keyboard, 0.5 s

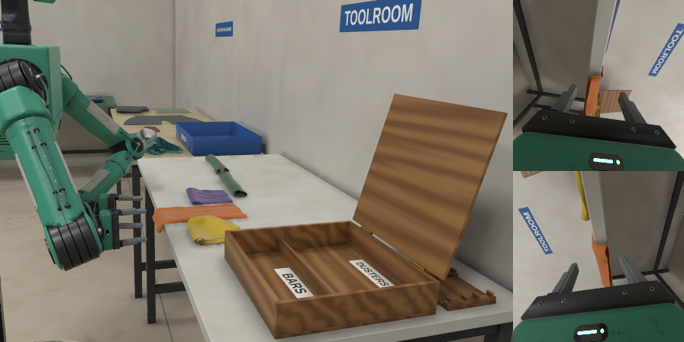R -325 532 1400, 89 0 46, 1 100 -1, 80. L -362 529 1513, 99 1 13, 0 -100 0, 80. Base. Camera 1378, 1 24 97, 100 -4 0

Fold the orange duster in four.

R> d43 f10 w13 k2 j5 z3 L> d41 f10 w10 k2 j5
